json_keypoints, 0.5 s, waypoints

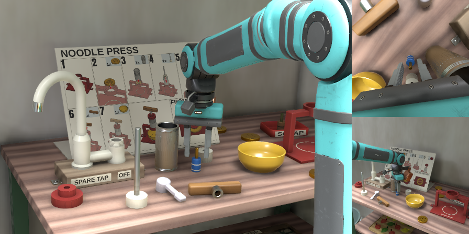R 622 -257 50, 0 0 -100, 79 62 0, 36. Camera -227 665 515, 68 -68 -29, -70 -72 4
{"arm": {"points": [621.8, -257.7, 169.9, 599.9, -274.7, 49.9, 643.8, -240.2, 49.9]}}

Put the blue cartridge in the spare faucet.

{"arm": {"points": [621.9, -257.9, 170.2, 613.7, -263.8, 50.3, 629.5, -251.6, 50.2]}}
